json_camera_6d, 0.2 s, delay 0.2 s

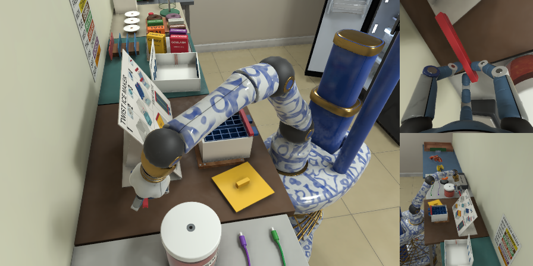R -145 160 718, -31 53 79, 58 77 -28, 19, tips 0 -17 146, 16 9 146, -15 8 145. Base. Camera 731, -1 -73 -69
{"arm": {"position": [-0.145, 0.160, 0.718], "rotation": [0.756, -0.368, 0.541, 0.576, 0.766, -0.284], "gripper": 0.019, "thumb": [0.000, -0.017, 0.146], "index": [0.016, 0.009, 0.146], "middle": [-0.015, 0.008, 0.145]}, "base": [0.000, 0.000, 0.000]}

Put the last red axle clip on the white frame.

{"arm": {"position": [-0.071, 0.094, 0.733], "rotation": [0.747, -0.329, 0.577, 0.574, 0.757, -0.312], "gripper": 0.004, "thumb": [0.000, -0.015, 0.145], "index": [0.011, 0.005, 0.143], "middle": [-0.012, 0.007, 0.144]}, "base": [0.000, 0.000, 0.000]}
